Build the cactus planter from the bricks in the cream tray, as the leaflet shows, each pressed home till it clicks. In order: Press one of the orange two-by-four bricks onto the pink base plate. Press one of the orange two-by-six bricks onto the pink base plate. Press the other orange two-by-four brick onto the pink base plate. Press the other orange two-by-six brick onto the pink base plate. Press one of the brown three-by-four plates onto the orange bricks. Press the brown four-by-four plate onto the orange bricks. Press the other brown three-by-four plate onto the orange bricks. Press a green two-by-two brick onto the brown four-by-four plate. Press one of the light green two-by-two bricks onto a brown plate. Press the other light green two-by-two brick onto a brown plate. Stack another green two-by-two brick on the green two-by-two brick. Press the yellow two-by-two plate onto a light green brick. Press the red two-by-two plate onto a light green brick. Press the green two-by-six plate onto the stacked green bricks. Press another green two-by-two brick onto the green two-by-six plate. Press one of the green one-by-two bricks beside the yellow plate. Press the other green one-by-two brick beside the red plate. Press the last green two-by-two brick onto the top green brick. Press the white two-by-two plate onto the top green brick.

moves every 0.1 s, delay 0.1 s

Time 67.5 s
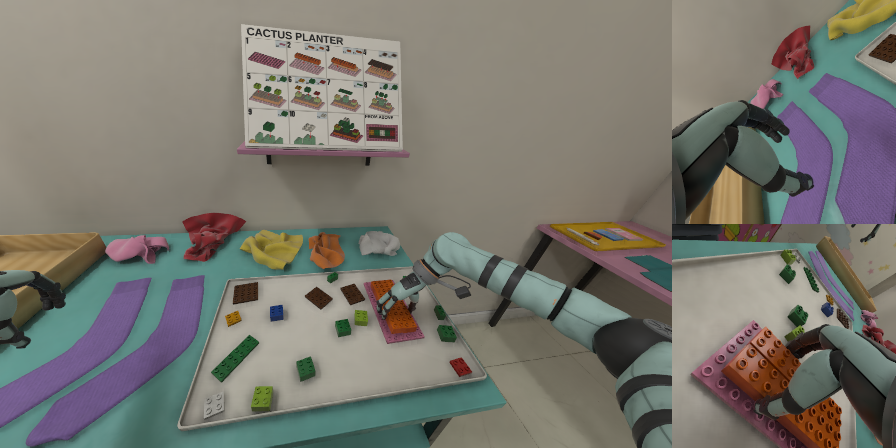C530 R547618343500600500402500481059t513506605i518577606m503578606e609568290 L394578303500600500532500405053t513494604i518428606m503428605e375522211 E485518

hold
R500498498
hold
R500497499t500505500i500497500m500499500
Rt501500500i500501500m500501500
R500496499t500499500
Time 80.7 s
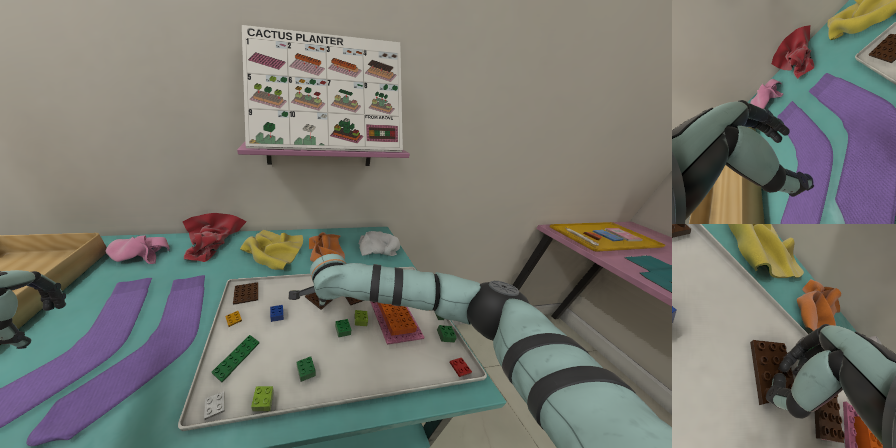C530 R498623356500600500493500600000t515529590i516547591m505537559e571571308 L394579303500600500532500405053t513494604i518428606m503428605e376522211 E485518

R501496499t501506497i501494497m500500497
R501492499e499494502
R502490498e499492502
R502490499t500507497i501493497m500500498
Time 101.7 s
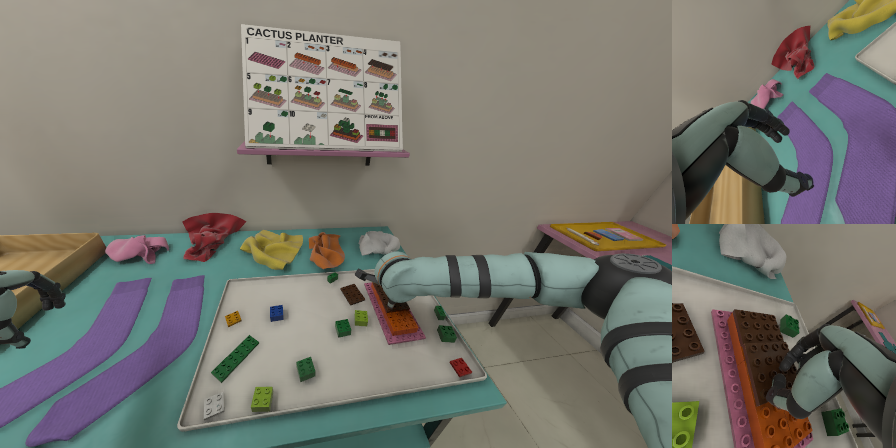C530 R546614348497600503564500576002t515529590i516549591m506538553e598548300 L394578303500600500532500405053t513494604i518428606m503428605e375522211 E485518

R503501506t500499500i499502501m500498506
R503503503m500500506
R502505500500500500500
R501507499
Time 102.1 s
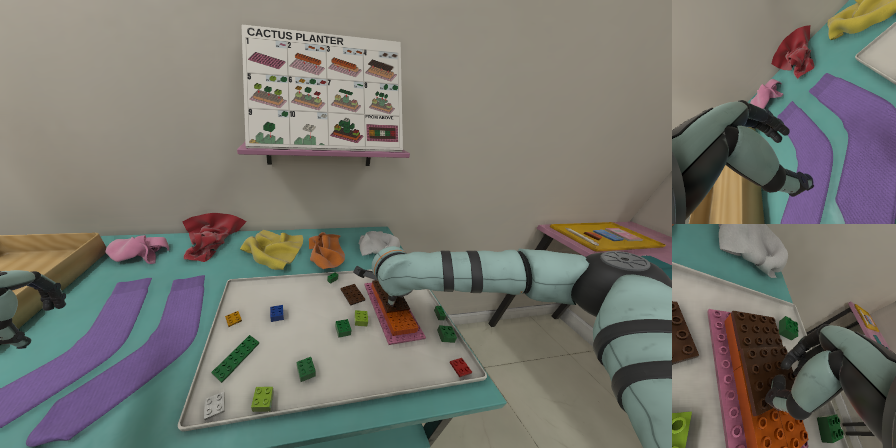C530 R547614350500600500564500576004t515528590i515552591m506536559e597549300 L394579303500600500532500405053t513494604i518428606m503428605e376522211 E485518

R500509499
R500513499
R500516499t500499501
R501518499t500501501i500500501
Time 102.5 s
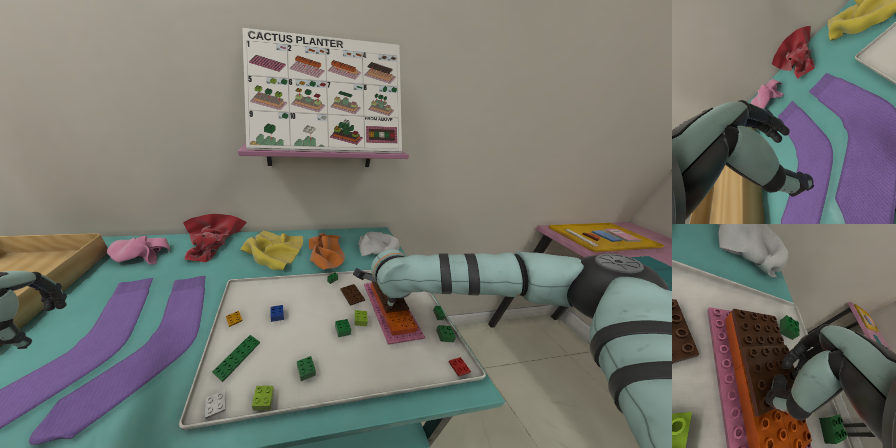C530 R547616351501600501564499577004t514528589i515552590m506537561e596550302 L394579303500600500532500405053t513494604i518428606m503428605e376522213 E485518

R501520499t501505500i501496500m500500499
Rt501510498i501491498m500500497
Rt502515495i502486495
Rt502514495i502487496m500500497
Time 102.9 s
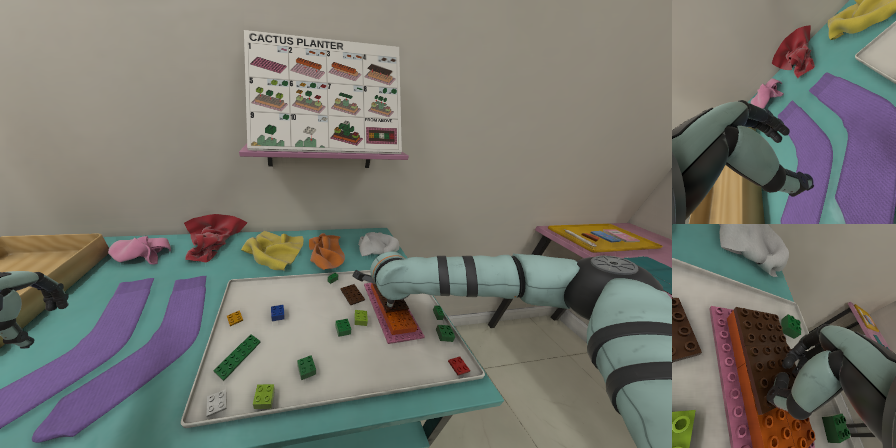C530 R547617352501600502564498576000t514532586i516550587m506537560e596551303 L394579304500600500532500405053t513494604i518428606m503428605e376522214 E485518

R501514499t502507499i500493500m500500497
R501512499t501505499i498495501
R502505498t502501501i499498502m499500500
R502498498t501494504i499504504m500499503
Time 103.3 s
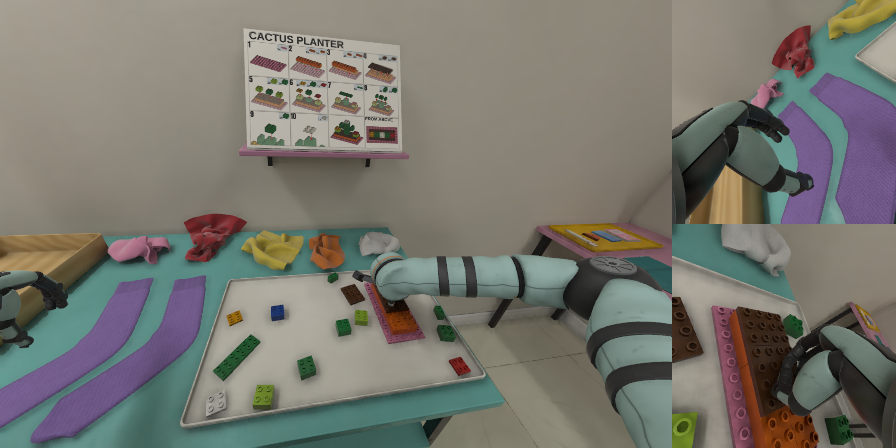C530 R547617352501600502564498577000t514536585i516546586m506537557e596551303 L394579304500600500532500405053t513494604i518428606m503428605e376522214 E485518

R502494498t501489505i498508505m500499504
R501491498t500489505i498510505m500500502
R498487499500499500500t500491503m500500502
R493485501500497500500t500496501m500500502
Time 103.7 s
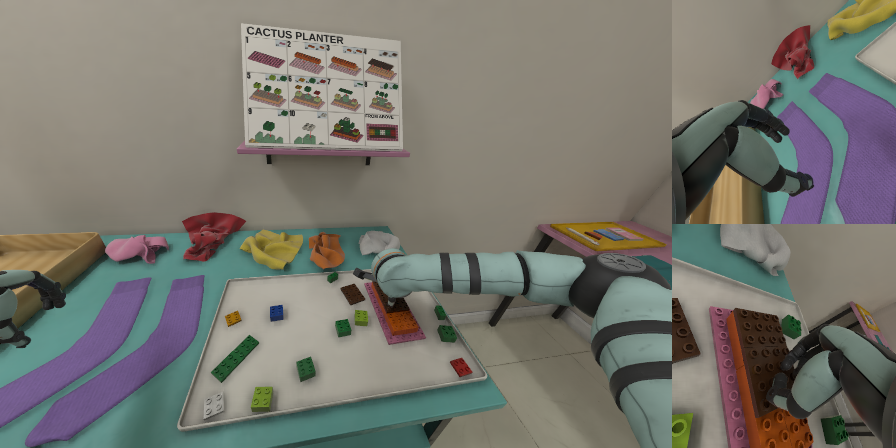C530 R547615350501600500564500577004t515528590i515551591m505536560e596549300 L394578303500600500532500405053t513494604i518428606m503428605e375522211 E485518

R482490507500492500500t500499500i500501500
R471496513500486500500m500500502
R463501516500483500500
R460503517500482500500e474510512
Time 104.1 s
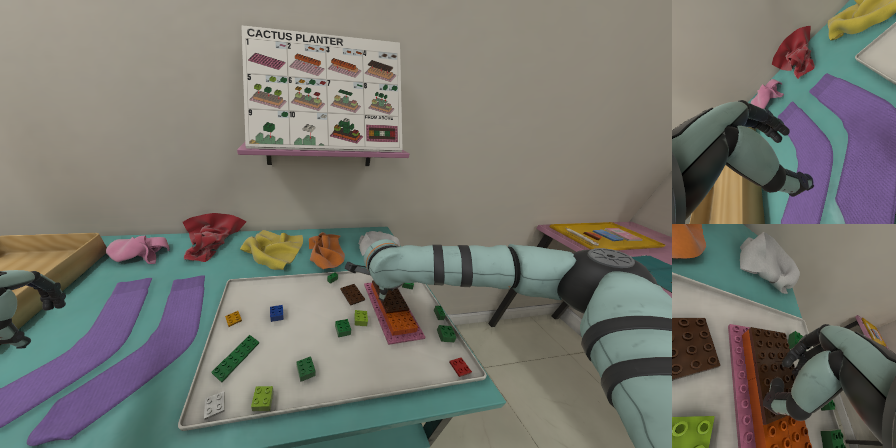C530 R539611354501600500555500584009t514524590i515555592m505536562e592549303 L394579303500600500532500405053t513494604i518428606m503428605e375522211 E485518

R469504513501486500500
R481504507501491501500
R491502503501495501500
hold
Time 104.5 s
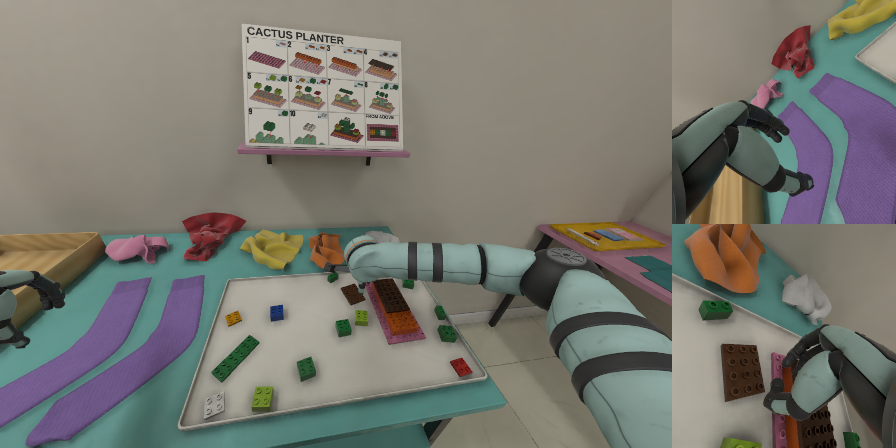C530 R526613359501600500536500593009t514524590i515555591m505536563e584552306 L394578303500600500532500405053t513494604i518428606m503428605e376522211 E485518

R501500499
hold
hold
hold
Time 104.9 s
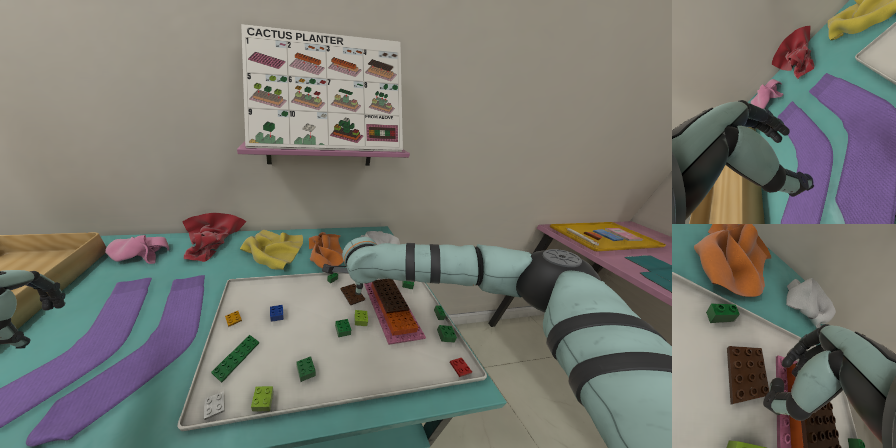C530 R525614360501600500535499594009t514524590i515555591m505536563e584553306 L394578303500600500532500405053t513494604i518428606m503428605e375522211 E485518

R494507499500500501500
R489515500499500501500
R492515500
R498511499
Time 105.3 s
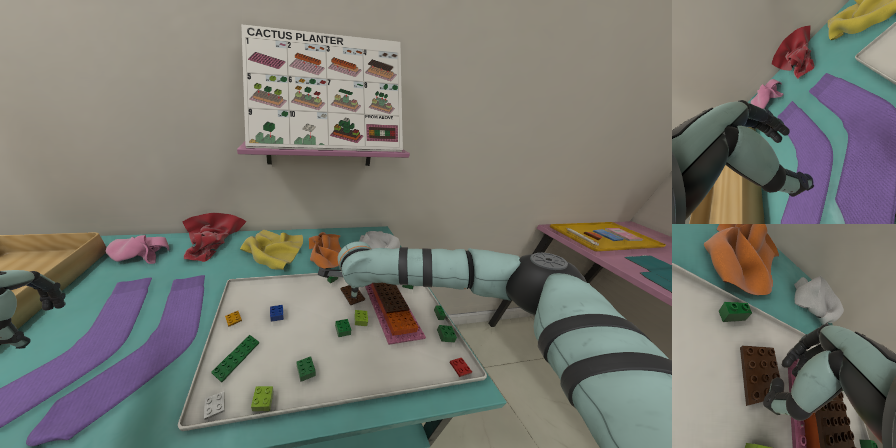C530 R522618360500600499535501594009t514524590i515555591m505536563e581555307 L394578303500600500532500405053t513494604i518428606m503428605e375522211 E485518

R501508499
R501507499
R501505499
R501504499
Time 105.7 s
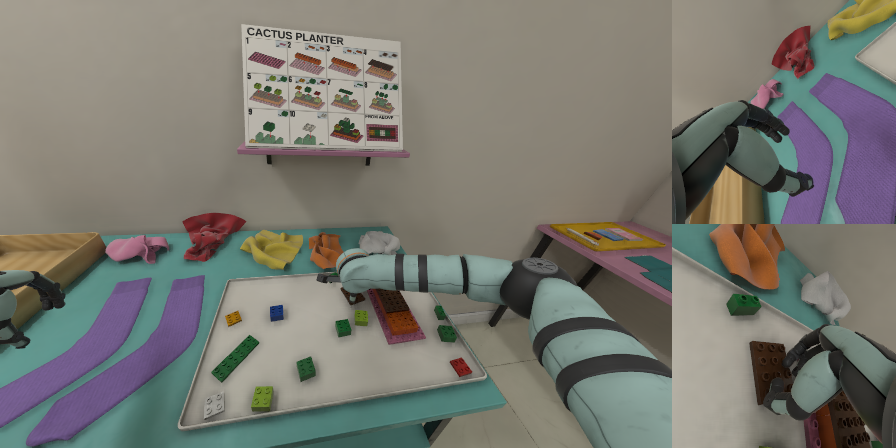C530 R522622360500600500535500594009t514524590i515555591m505536563e580558308 L394578303500600500532500405053t513494604i518428606m503428605e375522211 E485518

Ri500500501
hold
Rt500503499i500498500m500500499
Rt501506498i501495499m500500497
Rt501508497i501494498
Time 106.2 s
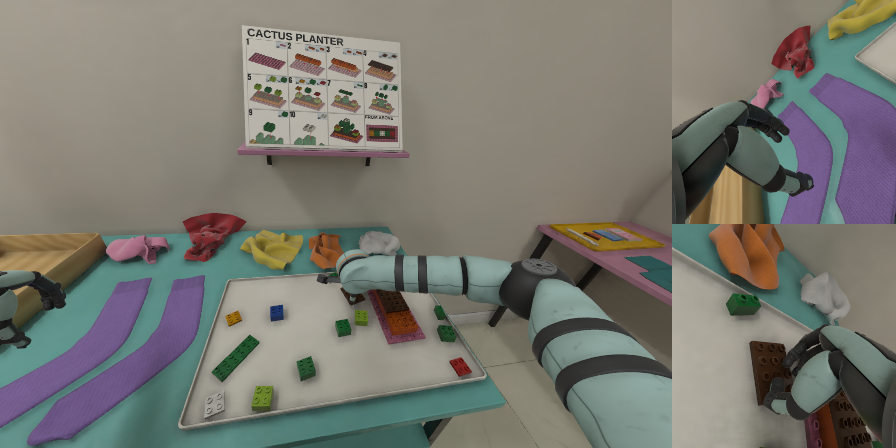C530 R522622361500600500535500594007t514525590i515554590m505536562e580558308 L394579303500600500532500405053t513494604i518428606m503428605e376522212 E485518

Rt501506498i501495499m500500497
Ri500497500m500500497
R501501499t501504499
Ri500498500m500500497
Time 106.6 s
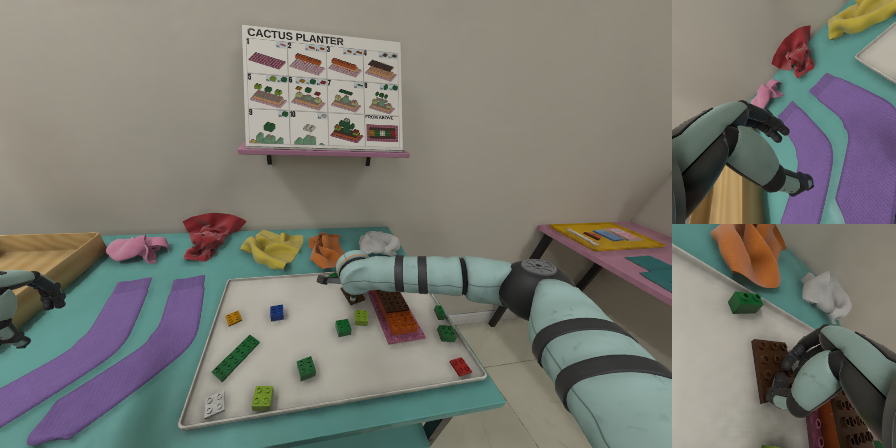C530 R522623360500600500535500594000t515530589i516549589m506536558e580559308 L394579303500600500532500405053t513494604i518428606m503428605e376522212 E485518

Rt500505499i500497500
Rm500500497
R501500500
R501498500t501506498i501496500m500500498
R501496500
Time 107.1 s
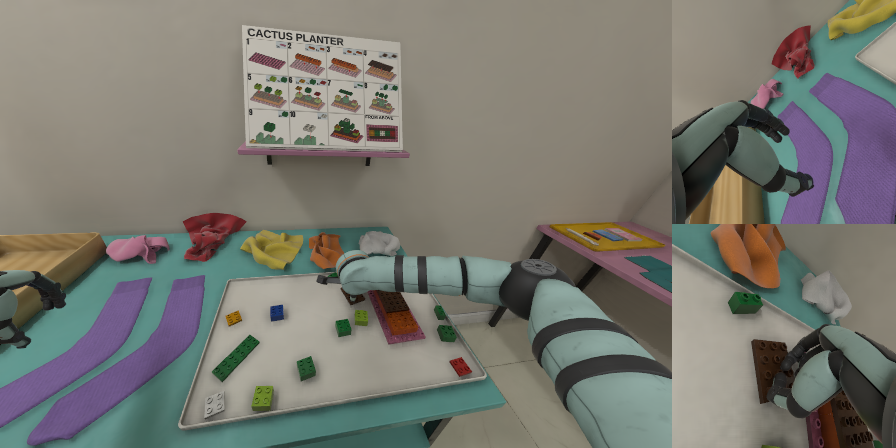C530 R522623360500600500535500594000t515530589i516548589m506536555e580559308 L394579303500600500532500405053t513494604i518428606m503428605e376522212 E485518

R501494499t501507497i501496499m500501499
R501491499i500496498m500501499
R501489499t500504499i500497499m500501499
R501490498t499498503i499501503m500500509
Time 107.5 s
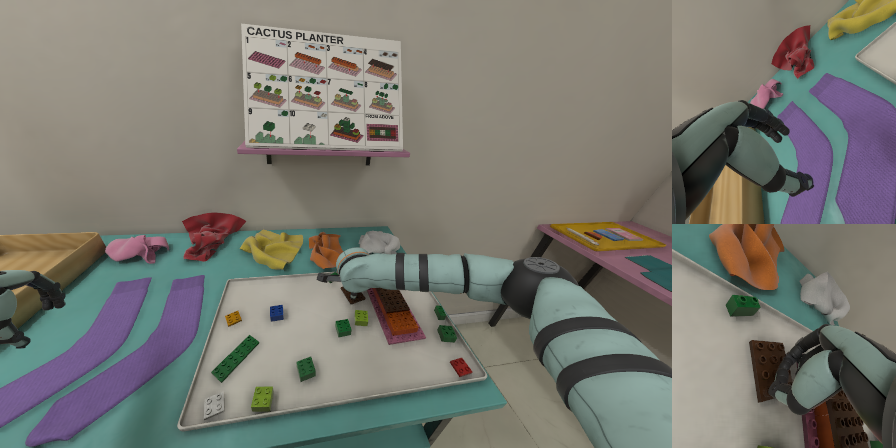C530 R522621360500600499535501594000t515535588i516545589m506537553e580557307 L394579303500600500532500405053t513494604i518428606m503428605e376522211 E485518

Rt499501502i500498502
Rt499502502
Rt500501499i500498499
R501497499t501504498i501496498m500500499
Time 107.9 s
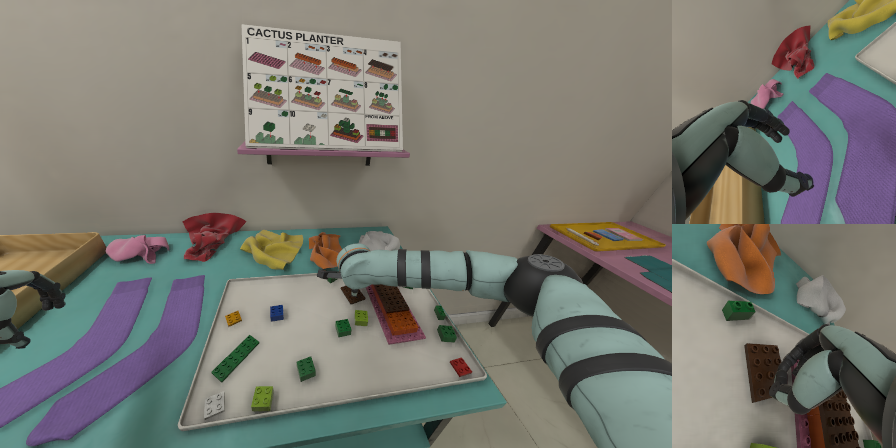C530 R522619360500600499535501594000t514535590i516545592m506537561e581556307 L394579303500600500532500405053t513494604i518428606m503428605e376522211 E485518

R501495499t501502499i501497499m500500497
R501492499
R500490499i500498499m500500497
R500489499
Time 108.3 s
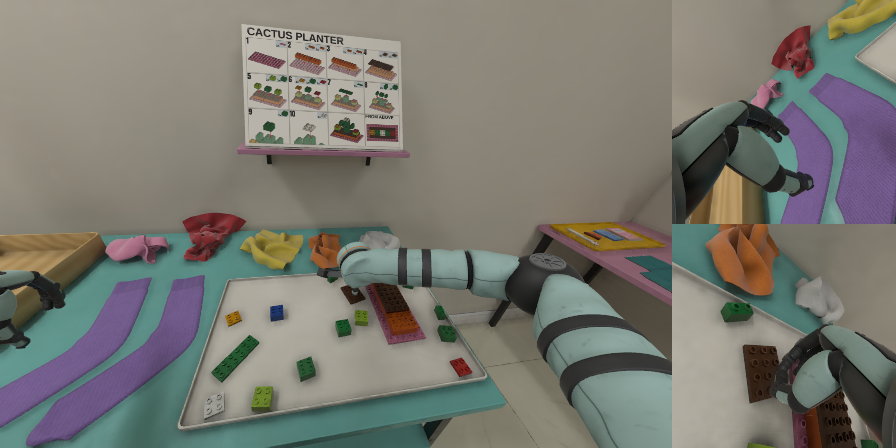C530 R522617360500600499535500594000t515535590i516544592m506537560e581555307 L394579303500600500532500405053t513494604i518428606m503428605e376522211 E485518

R501489499
R501491499
R501493499
R501495499m500500499
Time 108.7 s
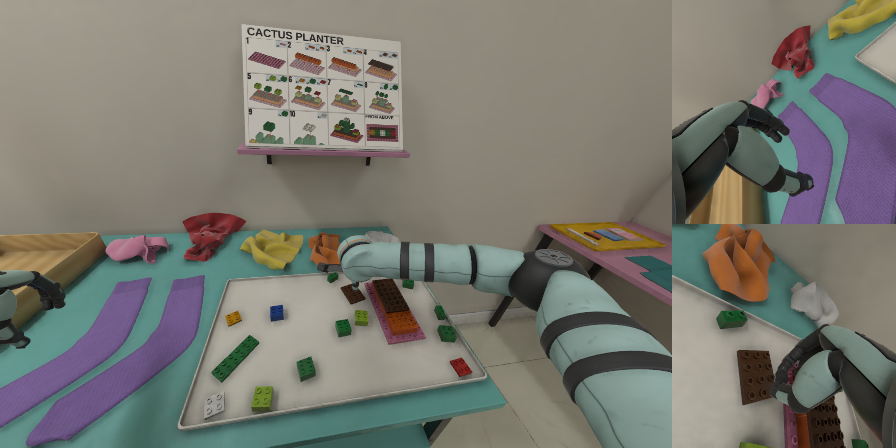C530 R522613360500600500535500594000t515535591i516544592m506537558e581553307 L394579303500600500532500405053t513494604i518428606m503428605e376522211 E485518

hold
Rt500502499
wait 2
R502500500t500500499i500500499m500500501
R505501501501499500500t500495500i499505500m500500502
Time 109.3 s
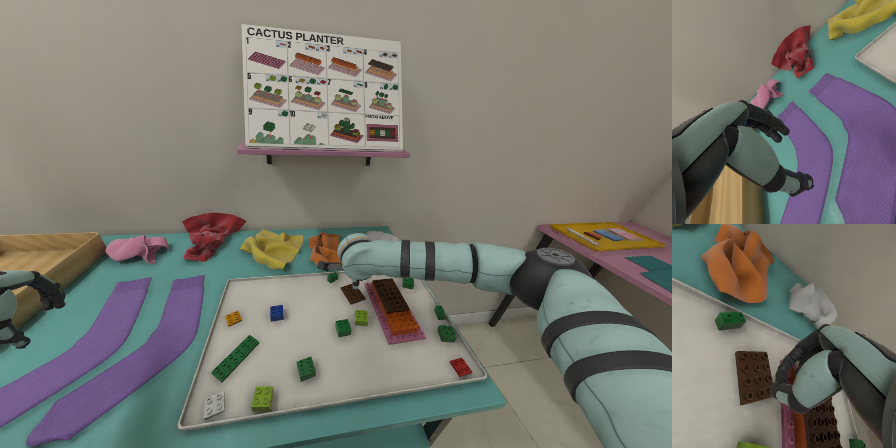C530 R522612360500600499535501594000t514535590i516544592m506537557e581553307 L394579303500600500532500405053t513494604i518428606m503428605e376522211 E485518

R507502502t500490500i499510500
R508503502500499500500t500490501i499510500m500500502
R506502501t500493500
Rm499500503
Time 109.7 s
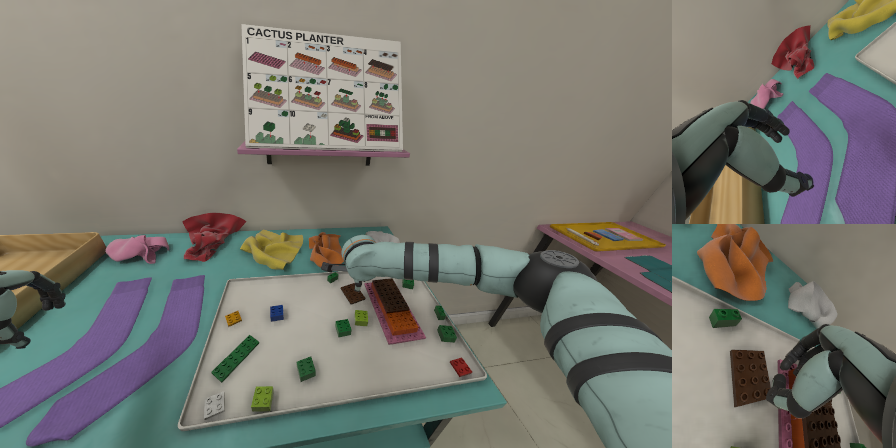C530 R524614361500600500534500594004t514528590i515552592m506537559e583554307 L394579303500600500532500405053t513494604i518428606m503428605e376522211 E485518

hold
Ri500499500
Ri500499500m500500501
R496505498
R491513497
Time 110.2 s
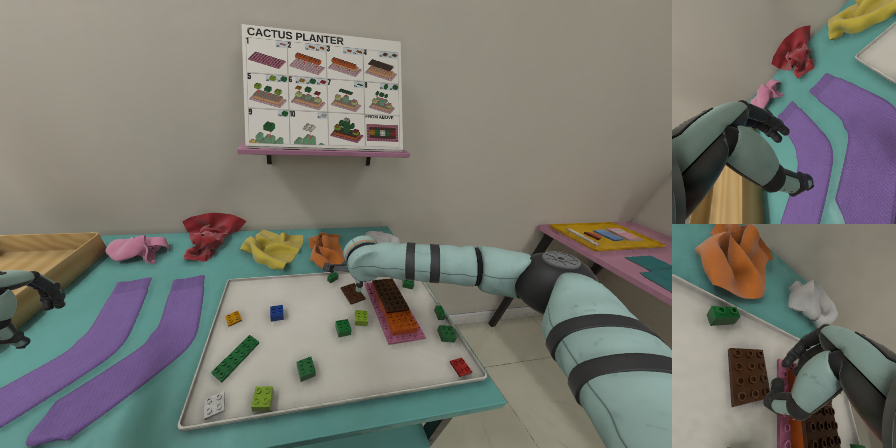C530 R525614361500600500533500594009t514524590i515555592m505537562e584554306 L394579303500600500532500405053t513494604i518428606m503428605e376522211 E485518

R492515498
R497512499
R500509498
R501506499
